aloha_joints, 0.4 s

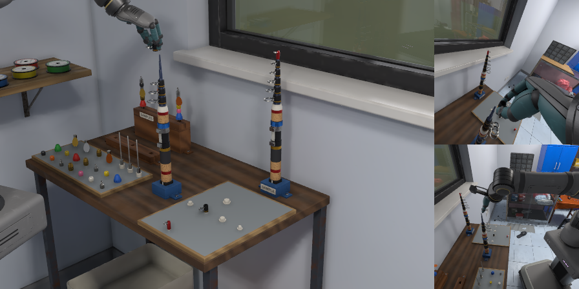R joints -35 35 -58 71 -9 65 100, 579 -129 403, 40 -8 -91, -19 -98 0, 2, tips 13 28 105, 13 50 106, 6 37 57. Torso joints 563. Base. Camera -677 -905 748, 83 41 -38, 43 -90 -2
[-0.617, 0.611, -1.009, 1.245, -0.153, 1.137, 1.746, 0.03, 0.013, 0.028, 0.105, 0.013, 0.050, 0.106, 0.006, 0.037, 0.057, 0.563, 0.000, 0.000, 0.000]

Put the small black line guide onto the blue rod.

[-0.587, 0.631, -0.996, 1.215, -0.137, 1.140, 1.736, 0.00, 0.013, 0.035, 0.103, 0.014, 0.043, 0.104, 0.006, 0.037, 0.057, 0.563, 0.000, 0.000, 0.000]
